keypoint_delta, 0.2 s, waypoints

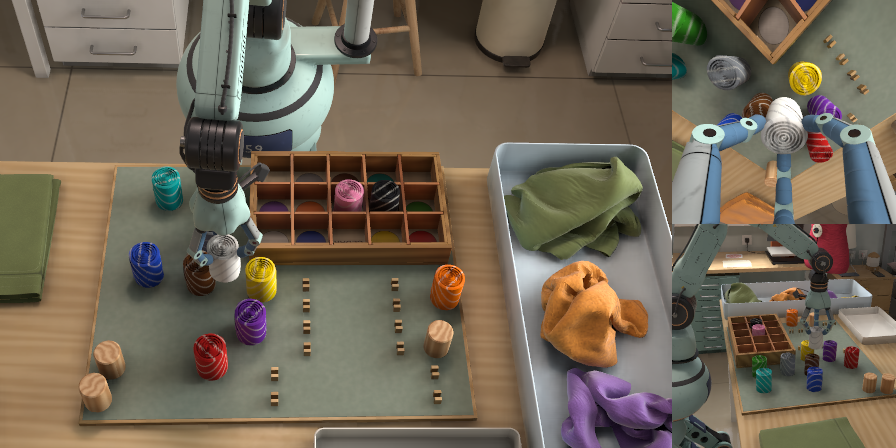R -127 1218 830, -1 100 -1, 30 -1 -96, 47, tips 0 -32 146, 27 16 146, -27 15 146. Base. Camera 2206, 4 81 59, 100 -5 0

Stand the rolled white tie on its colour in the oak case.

R530499543506500488497500516t500512496i485492494m516491494
